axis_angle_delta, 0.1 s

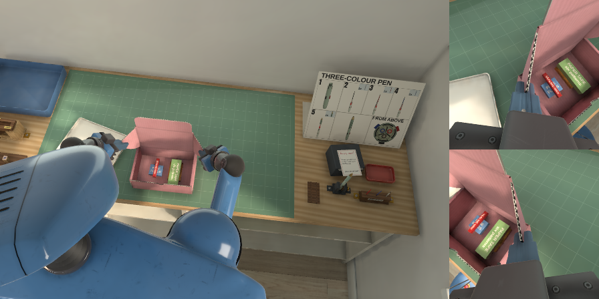R 545 -165 160, 52 47 -71, 67 -74 0, 2. L 545 129 159, 52 -47 -71, -67 -74 0, 2. Base. Camera -94 -227 1381, 48 -1 -88, 9 -99 6

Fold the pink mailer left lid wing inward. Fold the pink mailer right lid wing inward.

right position: -0.6 0.9 0.0; rotation: 0.06 0.00 -1.00 8.5; gripper: 0.0
left position: -0.6 -0.9 0.0; rotation: 0.00 0.00 1.00 8.5; gripper: 0.0
base: 0.0 0.0 0.0
